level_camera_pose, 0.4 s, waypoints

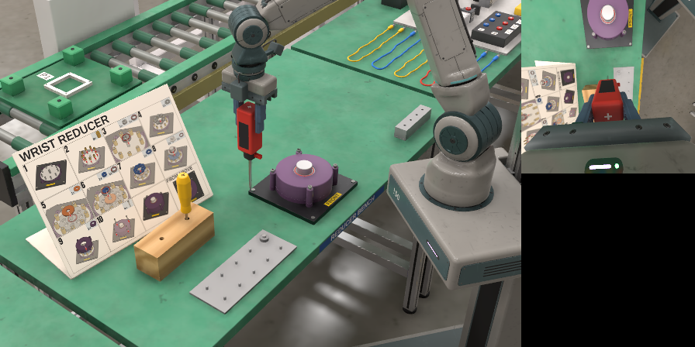R -28 853 1345, 0 100 0, 81 0 -59, 42. Base. Camera 1152, 0 59 81, 100 0 0
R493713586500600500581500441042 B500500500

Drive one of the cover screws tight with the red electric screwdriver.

R504717610500600500581500442032
